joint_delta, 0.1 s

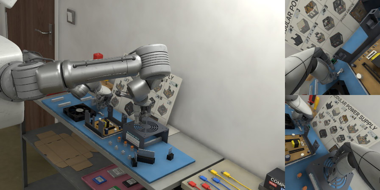R joints 94 59 -112 97 -110 26 -132, 642 -172 111, 0 -1 -100, 89 46 0, 9, tips 17 33 123, 18 69 123, 7 47 80, -11 43 71. L joints 55 35 -74 106 20 -94 74, 650 116 58, 4 31 -95, -100 1 -3, 1, tips 17 -37 133, 17 -62 134, 7 -47 79, -11 -44 70. Torso joints 782. Base. Camera -435 -1270 922, 64 65 -41, 74 -67 9

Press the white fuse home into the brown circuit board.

R508501479489536470457499t500500500i500499501m500500500r500500500 L497499496496495504503507t500504502i499495502m500500502r500500502
